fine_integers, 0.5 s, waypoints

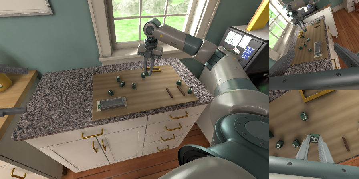R 590 -447 107, 0 0 -100, -81 -58 0, 25. L 528 101 299, -3 -89 -46, -92 21 -34, 128. Base. Camera 125 -45 554, 60 -39 -70, -54 -84 0
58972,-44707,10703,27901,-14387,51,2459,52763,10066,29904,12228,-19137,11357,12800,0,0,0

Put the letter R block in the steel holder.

57731,-32737,10816,31349,-1509,-35,0,52753,10088,29926,12234,-19158,11356,12800,3,10,4
